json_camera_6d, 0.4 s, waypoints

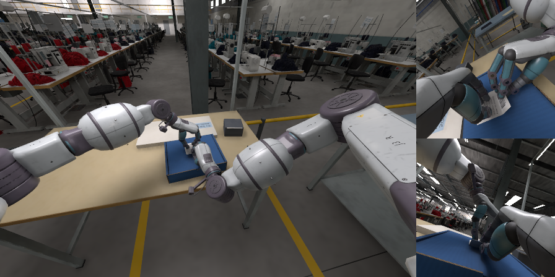R -67 66 690, -38 -1 92, -5 -100 -3, 0, tips 22 44 153, 29 60 154, 5 62 154. L -92 35 734, 1 78 63, -93 24 -28, 15, tips 21 -40 153, 30 -75 154, 6 -76 154. Base. Camera 581, 0 -77 -63
{"right": {"position": [-0.067, 0.066, 0.690], "rotation": [-0.922, 0.062, -0.382, -0.055, -0.998, -0.032], "gripper": 0.000, "thumb": [0.022, 0.044, 0.153], "index": [0.029, 0.060, 0.154], "middle": [0.005, 0.062, 0.154]}, "left": {"position": [-0.092, 0.035, 0.734], "rotation": [0.369, 0.584, -0.723, -0.929, 0.240, -0.281], "gripper": 0.015, "thumb": [0.021, -0.040, 0.153], "index": [0.030, -0.075, 0.154], "middle": [0.006, -0.076, 0.154]}, "base": [0.000, 0.000, 0.000]}

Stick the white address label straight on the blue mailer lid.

{"right": {"position": [-0.067, 0.066, 0.690], "rotation": [-0.922, 0.061, -0.382, -0.054, -0.998, -0.031], "gripper": 0.000, "thumb": [0.023, 0.054, 0.150], "index": [0.029, 0.056, 0.153], "middle": [0.006, 0.058, 0.152]}, "left": {"position": [-0.092, 0.040, 0.738], "rotation": [0.369, 0.583, -0.723, -0.929, 0.240, -0.281], "gripper": 0.015, "thumb": [0.021, -0.040, 0.153], "index": [0.030, -0.075, 0.155], "middle": [0.005, -0.076, 0.154]}, "base": [0.000, 0.000, 0.000]}
